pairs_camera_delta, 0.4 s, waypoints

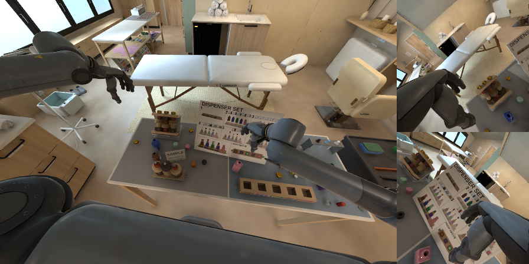R 228 38 596, 3 60 80, -16 -79 60, 76, tips 17 0 124, 28 92 125, 6 93 125, -17 93 121. L -305 -157 544, 0 61 79, -25 77 -59, 63, tips 17 -7 124, 27 -86 125, 6 -87 125, -16 -86 121. Base. Camera 1579, 0 -61 -79

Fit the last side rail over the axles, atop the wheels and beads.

R: position x=+148 y=-8 z=-11 rotation rx=-0.5 ry=+0.9 rz=+6.6 thumb thumb_x=+0 thumb_y=+0 thumb_z=+0 index index_x=+0 index_y=+0 index_z=+0 middle middle_x=+0 middle_y=+0 middle_z=+0 ring ring_x=+0 ring_y=+0 ring_z=+0 | L: position x=+0 y=+0 z=+0 grip=+1 thumb thumb_x=+0 thumb_y=+0 thumb_z=+0 index index_x=+0 index_y=+0 index_z=+0 middle middle_x=+0 middle_y=+0 middle_z=+0 ring ring_x=+0 ring_y=+0 ring_z=+0 | base forward=+0 left=+0 turn_left=+0.0
